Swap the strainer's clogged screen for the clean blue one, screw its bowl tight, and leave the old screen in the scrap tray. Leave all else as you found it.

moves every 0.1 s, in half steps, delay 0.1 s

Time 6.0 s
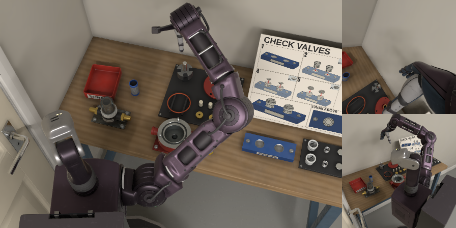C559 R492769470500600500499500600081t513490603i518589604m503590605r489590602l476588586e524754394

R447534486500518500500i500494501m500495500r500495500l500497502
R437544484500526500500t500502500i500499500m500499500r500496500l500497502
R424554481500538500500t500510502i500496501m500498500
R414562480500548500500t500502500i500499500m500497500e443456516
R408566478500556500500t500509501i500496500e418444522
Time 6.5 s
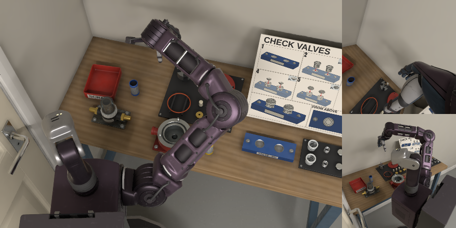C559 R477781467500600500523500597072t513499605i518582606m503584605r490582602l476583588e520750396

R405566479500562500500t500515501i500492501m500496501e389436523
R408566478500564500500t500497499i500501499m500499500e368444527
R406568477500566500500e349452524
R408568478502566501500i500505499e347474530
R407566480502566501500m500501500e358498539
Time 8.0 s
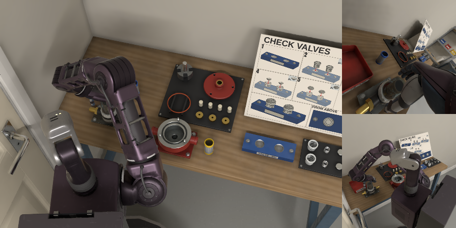C559 R428835455500600500599500514072t513497604i518581605m503582605r490582602l476583589e450751422

R500510500e504508509
R499504497
hold
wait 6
R499498497t500513500i500488500m500489500r500488500l501492503
R500496496l501491503
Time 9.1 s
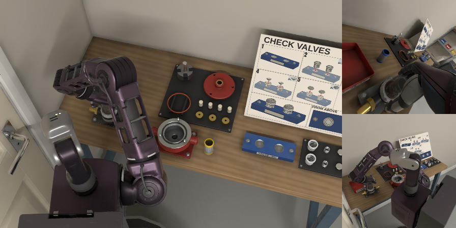C559 R428838455500600500599500515072t513497604i518581605m503582605r490582602l476583589e450754425

R502496497t500513500i500489500m500489500r500489500l500492503
R502496497t500512500i500488500m500488500r500488500l500486501
Rt500503500i500495500m500494500r500494500l500492500
R499498497t500508499i500496499m500499499
R499498497500498500500t501523495i499490498m500497498
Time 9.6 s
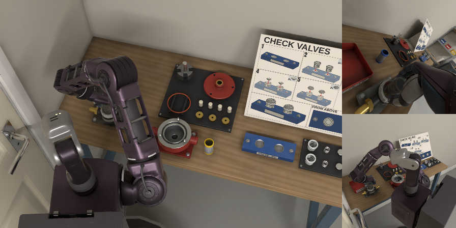C559 R428837455500600500599500515043t513512605i518567606m503567606r490566602l477568593e451753424

Rt503536488i499482496m500493497
Rt503536488i499481496m500491498
Rt503537487i500477495m500488498r500496500l500496500
R502496497500496500500m501487498
R502498497500492500500
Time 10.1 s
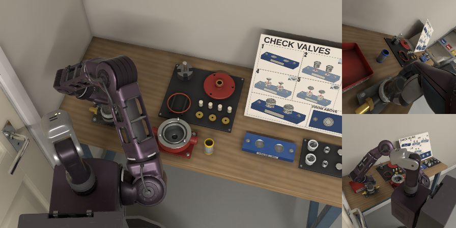C559 R428837455500600500599500515040t514515604i518567605m503568605r490564602l477566592e451753424

R502498497500480500500t502536486m501488497e516500505
R501498498501464498500e531502510
R501498498500438500500e552504515
R500498500500412500500t498536486i499476495
R501498503502398501500e554476489
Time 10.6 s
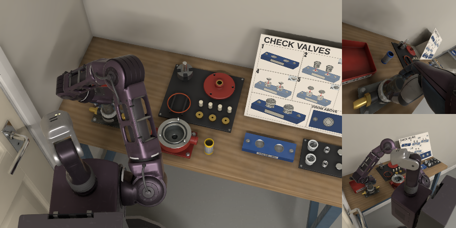C559 R428837454500600500591500541039t519516604i517568605m503566605r490561602l477563592e457753426

R500498500502396501500t494536486e566482489
R500498500500396500500e588500503
R500498500500396500500e609524514
R503498499500398500500t501535487
R503498499500396500500
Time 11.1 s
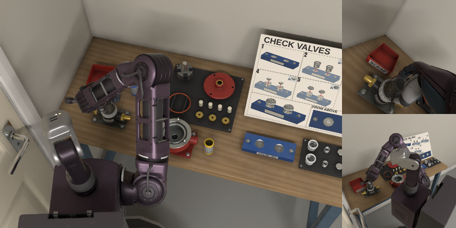C559 R428837454500600500522500597039t511515604i518567606m503567605r490561602l477563592e477752426

R503498499500396500500t502534488i500478495
R502498501500400500500e594538488
R500498500500410500500
R500500500499420502500t503533488m500488497
R500500500500426500500t503532489i498479495
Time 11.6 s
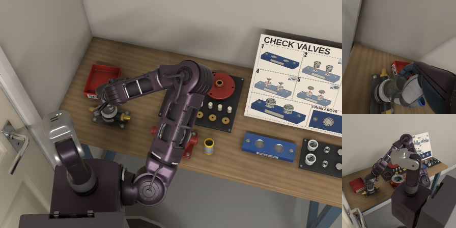C559 R429837454501600500444501583040t511515604i519567606m504568605r490561602l477563592e501760424

R499498502502434501500t504532489e530532505
R497498501501436503500t504533488i498478495e550580522
R499498502499436502500e546602528
R499498502498424499500
R497498501500412500500t504534487
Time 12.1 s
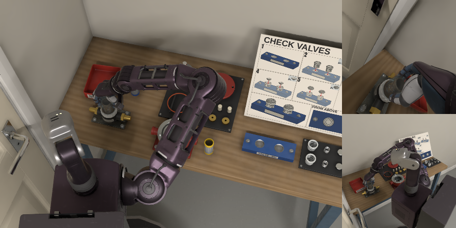C559 R429836454500600500406500533040t511515604i518567605m503568605r490561602l477563592e511773426

R497498501499404502500
R497498501500398500500e451548540
R496498500500396500500
R497498498500398500500t503535486i499476494e424502535
R497498498498430499500m501488497e441478520
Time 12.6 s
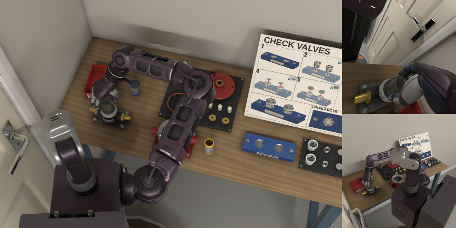C559 R429836455500600501417500444040t513515604i518568605m503567605r490561602l477563592e503789436

R495498497499470497500
hold
R498498496
R498498496500500500500e498492499
hold
